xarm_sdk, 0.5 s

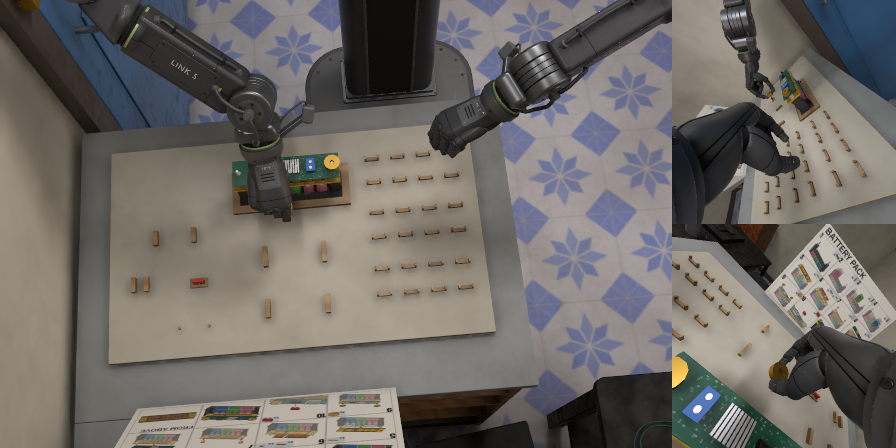R 496 -224 113, 2 1 -100, 100 8 2, 11, tips 12 23 104, 13 55 105, 5 38 53, -9 36 47, -18 35 43. L 423 45 143, 12 -13 -98, -16 98 -15, 13, tips 12 -21 105, 13 -57 105, 6 -37 62, -8 -34 55, -18 -32 50. Base. Camera 961 -103 1364, -32 -3 -95, 7 100 -6
right.set_servo_cartesian([495.5, -224.1, 113.3, 179.0, -0.2, 94.7])
right.set_gripper_position(118)
right.move_thumb(12.3, 22.9, 104.5)
right.move_index(13.1, 55.4, 105.0)
right.move_middle(5.4, 37.9, 52.9)
right.move_ring(-8.8, 35.7, 46.9)
right.move_little(-18.4, 35.2, 43.0)
left.set_servo_cartesian([422.9, 45.4, 143.1, -171.3, 5.7, -169.7])
left.set_gripper_position(141)
left.move_thumb(12.4, -21.0, 104.9)
left.move_index(12.6, -57.3, 105.1)
left.move_middle(5.7, -36.6, 62.0)
left.move_ring(-8.0, -34.1, 55.4)
left.move_little(-17.6, -32.5, 50.3)
base.move(0.0, 0.0, 0.0)

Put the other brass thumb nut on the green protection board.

right.set_servo_cartesian([430.1, -295.6, 135.6, 179.0, -0.8, 118.9])
right.set_gripper_position(0)
right.move_thumb(13.4, 33.2, 101.5)
right.move_index(13.7, 46.3, 102.8)
right.move_middle(5.4, 38.0, 52.8)
right.move_ring(-9.0, 36.0, 46.6)
right.move_little(-18.0, 35.2, 43.1)
left.set_servo_cartesian([422.7, 45.0, 143.2, -171.3, 5.7, -169.7])
left.set_gripper_position(139)
left.move_thumb(12.6, -21.1, 105.0)
left.move_index(12.6, -57.8, 105.2)
left.move_middle(5.6, -36.6, 62.2)
left.move_ring(-8.1, -34.2, 54.8)
left.move_little(-17.4, -32.5, 50.5)
base.move(0.0, 0.1, 0.0)
